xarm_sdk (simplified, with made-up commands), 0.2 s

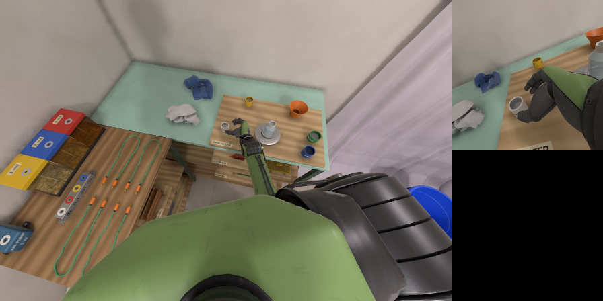R 543 -138 71, 60 55 -57, 67 -74 0, 52, tips 15 13 124, 24 80 125, 6 81 125, -10 40 66. Base. Camera 110 -14 719, 43 -10 -90, -22 -98 0
arm.set_servo_cartesian([543.3, -138.5, 70.8, -179.7, -54.9, 42.0])
arm.set_gripper_position(462)
arm.move_thumb(15.1, 13.3, 124.5)
arm.move_index(23.8, 80.3, 125.3)
arm.move_middle(6.2, 80.5, 125.1)
arm.move_ring(-10.2, 40.4, 66.2)
base.move(0.0, 0.0, 0.0)

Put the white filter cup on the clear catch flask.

arm.set_servo_cartesian([555.1, -126.9, 59.7, -179.7, -54.9, 42.3])
arm.set_gripper_position(465)
arm.move_thumb(15.3, 13.0, 124.5)
arm.move_index(23.8, 80.9, 125.3)
arm.move_middle(6.1, 80.4, 125.7)
arm.move_ring(-10.2, 40.4, 65.5)
base.move(-0.1, 0.0, 0.0)
